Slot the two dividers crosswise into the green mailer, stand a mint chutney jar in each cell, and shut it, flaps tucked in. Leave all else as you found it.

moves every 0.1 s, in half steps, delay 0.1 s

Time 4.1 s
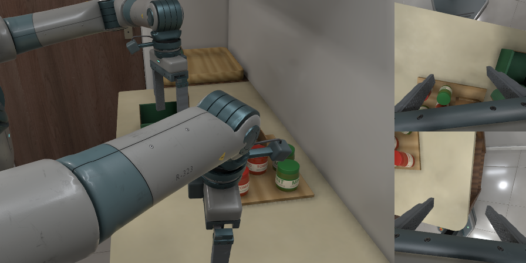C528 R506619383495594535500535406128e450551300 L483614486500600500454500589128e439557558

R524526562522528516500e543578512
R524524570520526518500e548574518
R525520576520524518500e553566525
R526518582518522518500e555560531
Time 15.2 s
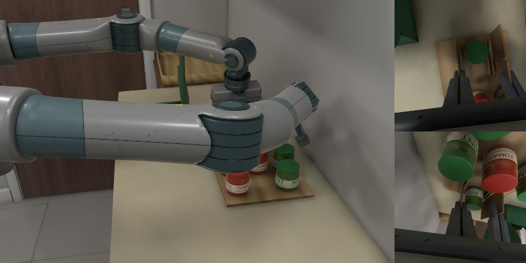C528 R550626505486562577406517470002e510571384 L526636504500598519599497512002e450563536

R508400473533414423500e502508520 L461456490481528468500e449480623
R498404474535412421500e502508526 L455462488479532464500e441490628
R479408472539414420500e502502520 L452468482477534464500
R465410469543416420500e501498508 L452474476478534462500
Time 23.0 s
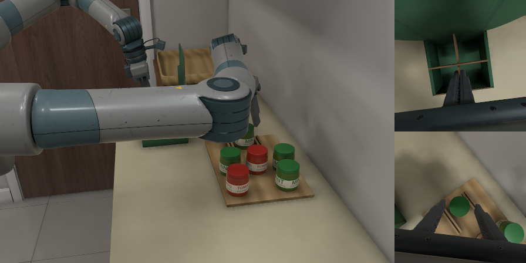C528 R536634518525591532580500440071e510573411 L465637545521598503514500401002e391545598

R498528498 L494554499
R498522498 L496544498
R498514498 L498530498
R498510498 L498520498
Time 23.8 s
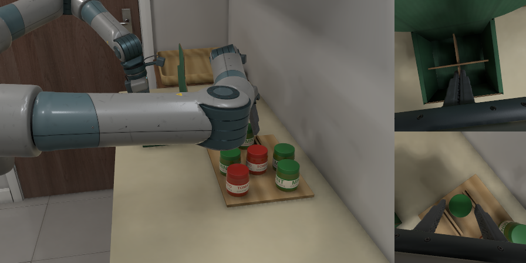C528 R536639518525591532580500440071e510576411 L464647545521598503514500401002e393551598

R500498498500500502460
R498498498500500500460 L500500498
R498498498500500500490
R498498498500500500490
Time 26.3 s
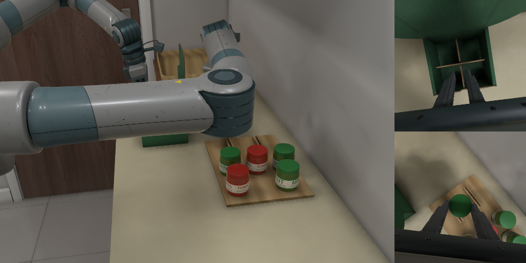C528 R527617509525591532579500439054e511563402 L464631547521598501508499400024e386541599

R357438453500504500500e498454480 L507420572497542506508
R343460470500504502500 L511430579495546507500
R336474485500504502500 L514436585494548505500
R336486511 L520444589494550505500
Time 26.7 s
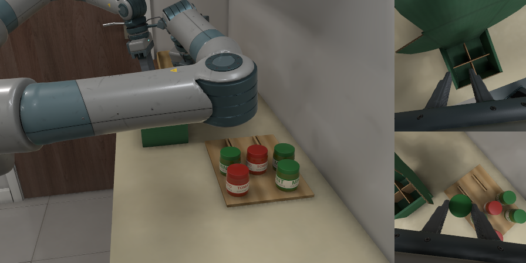C528 R503607502526591532577500437054e510556401 L466618560516598494484497401043e378540601

R347496538498502502500 L526448590492552505503
R377506581 L536454587492550503500
R412518618500498500500e467500650 L544458584492548503504
R455526645e463514642 L556462581494544501500
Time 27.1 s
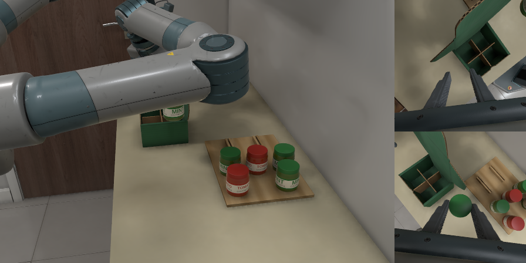C528 R479607510526592530576500435054e507554422 L471609575511598485456491411050e381542601

R486532654502494500500e458522630 L563466577496542498507
R504532658e456528616 L567468570496538498500
R512532656502494500500e450530613 L566470564496534498509
R513528637504494500500e453528597 L555476553496528498500
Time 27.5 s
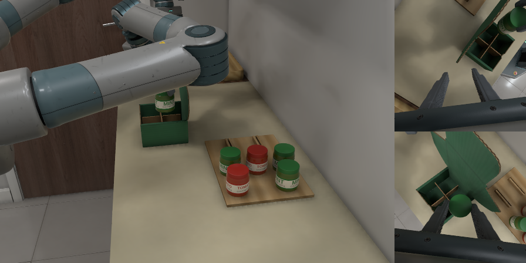C528 R476613536525592530578500437054e499557444 L481604589506597478435487425066e394543596

R510522612e457522578 L540482541498522498500
R506512568504496498500 L522490522
R503504530502498498500 L509492507
hold
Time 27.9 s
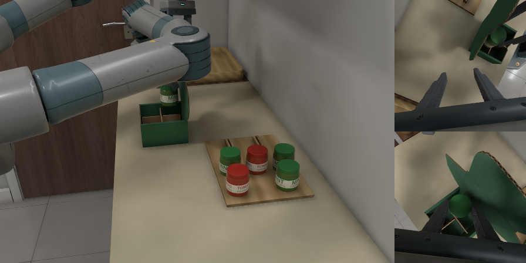C528 R478617555524592532580500439054e493559455 L488602596503597475427485433066e403544591

hold
hold
hold
hold
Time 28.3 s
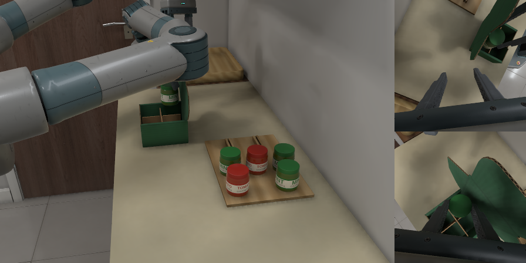C528 R478617555525591532580500440054e493559455 L488601596504597476427486433066e403543591

R500508500
R502520500
R504538500
R504548498
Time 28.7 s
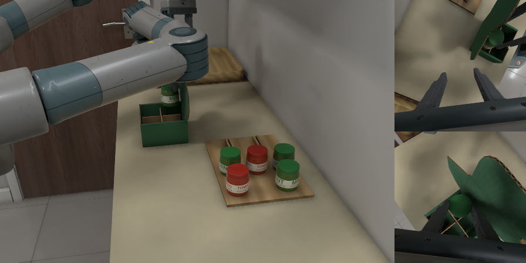C528 R478620555524592532580500440054e493562455 L488601596504597476427486433066e403543591

R505552489
R504548482
R505540484
R501534490
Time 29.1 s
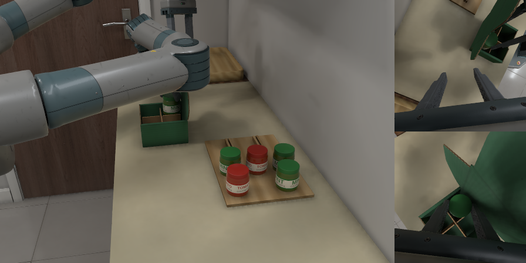C528 R479629554525591532580500440054e494567453 L488601596504597476427486433066e403543591

R498530502
R495530511
R495534511
R496536504
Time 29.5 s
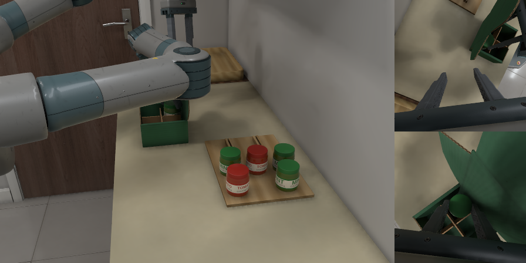C528 R479635555524592532580500440054e493571454 L488601596504597476427486433066e403543591

R500530500e498518500
R500520498
R500510496
R498504496502500500510
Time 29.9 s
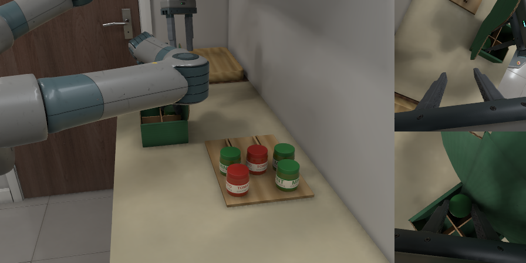C528 R479640555525591532580500440054e493574455 L488601596504597476427486433066e403543591

R498500498502500500504
hold
R498498498
hold
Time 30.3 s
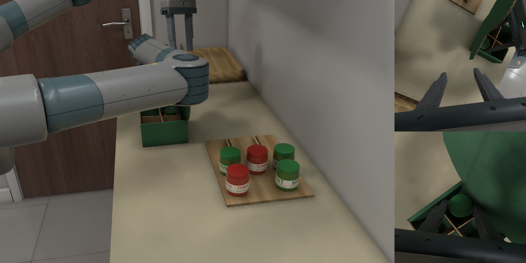C528 R479641555525591533580500440063e493574454 L488601596504597476427486433066e403543591

R498498498500498500495
hold
hold
R500498496
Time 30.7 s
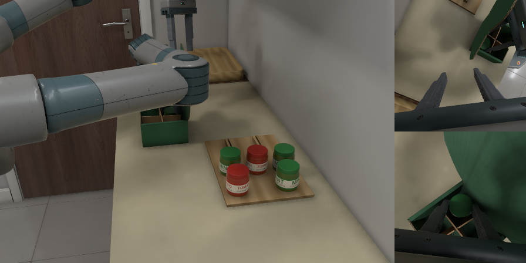C528 R479641555524591533580500440058e493574454 L488601596504597476427486433066e403543591

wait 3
R500468498
R499436492500502500500
R499408470500510502500
R497406440498520502500e518442474 Le512504495
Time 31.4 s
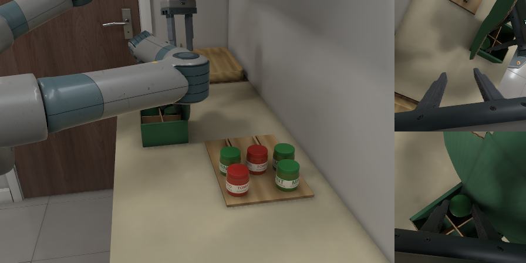C528 R479635555525591533580500440058e494570454 L488601596504597476427486433066e403543591

R495416402496534504500e526444455
R493430374497544506506e531454443
R493440354495550507500e534464433
R496446348495552507509e533466427
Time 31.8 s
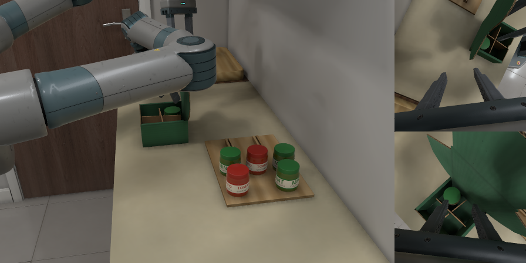C528 R478621539528592526566501425064e499561444 L488601596504597476427486433066e403543591

R508452347495554507500e531468423
R524460347495556507503e532474413
R553474355495556507500e531460399
R578486364494554505500e528458391
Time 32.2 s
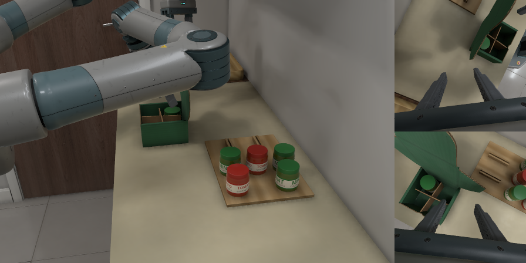C528 R481613514531594515540502408070e505555429 L488601596504597476427486433066e403543591

R604502384494548503500
R620514403496544500500
R632524424496540500500
R639528437498538498500
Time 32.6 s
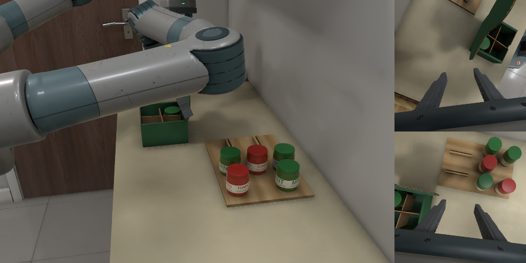C528 R498614495532594504512500401070e509553412 L488601596504597476427486433066e403543591

R644528449498538496500
R645528457499538494500e505516467
R648524466499540492500
R648524472499542492500
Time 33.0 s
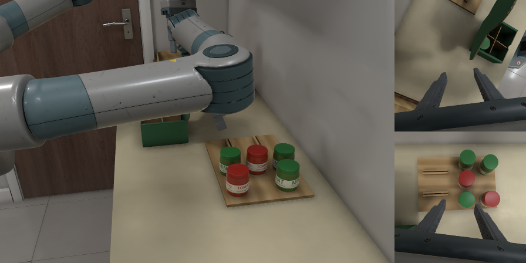C528 R523619486533594495490499401070e510556405 L488601596504597476427486433066e403543591

R651520484499546490500
R646520491499546490500
R626516497499540490500
R598510499499532492500
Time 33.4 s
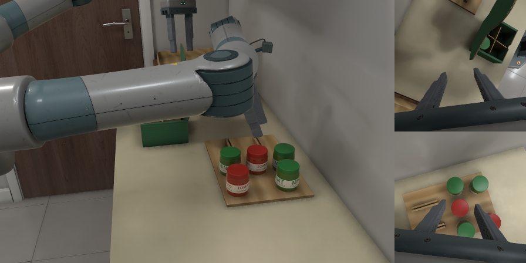C528 R549623484534593485463499407070e510560411 L488601596504597476427486433066e403543591

R560504501499520492500
hold
hold
hold
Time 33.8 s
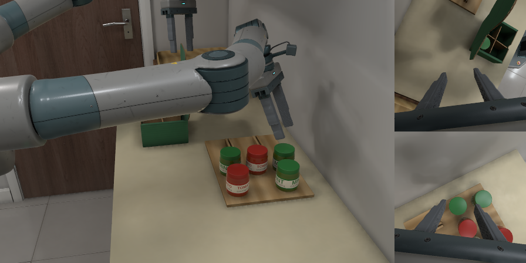C528 R559624484535592480453499412070e509561415 L488601596504597476427486433066e403543591

hold
hold
hold
R500508500e499504512
R500518502e497506510
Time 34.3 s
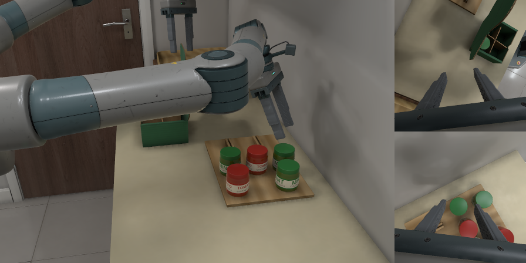C528 R559624484536591481453500412070e509561415 L488601596504597476427486433066e403543591

R500530502 Le511502493
R498536500
R500536498
R498538496
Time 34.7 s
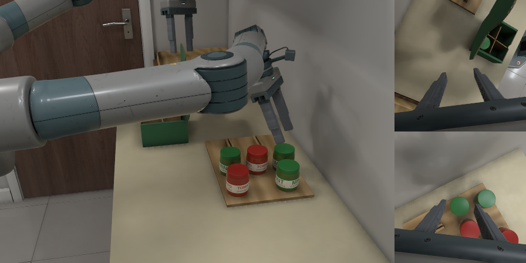C528 R559629485536591481453500412070e509563416 L488601596504597476427486433066e403543591

R498534496
R498530498
R498526498
R500522498
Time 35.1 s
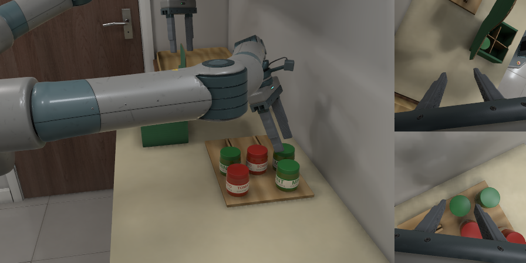C528 R559636485536591481453500412070e509566416 L488601596504597476427486433066e403543591

R500516498
R498510498
R498504498
hold
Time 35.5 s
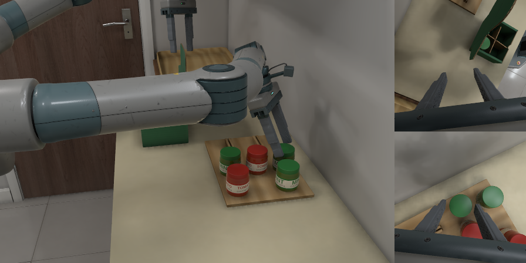C528 R559639485536591481453500412070e509568417 L488601596504597476427486433066e403543591

hold
R498498498500500500460
R498498498500500500460
R498498498500500500460
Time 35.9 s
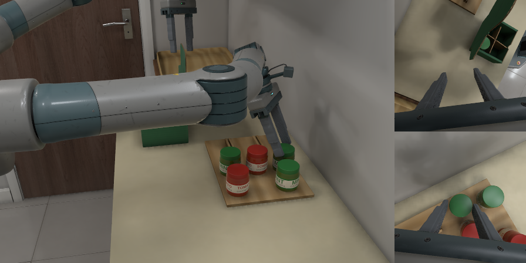C528 R559639485536591481453500412054e509568417 L488601596504597476427486433066e403543591

R500498498502500500490
R500498498502500500490
R498498498500500500490
hold
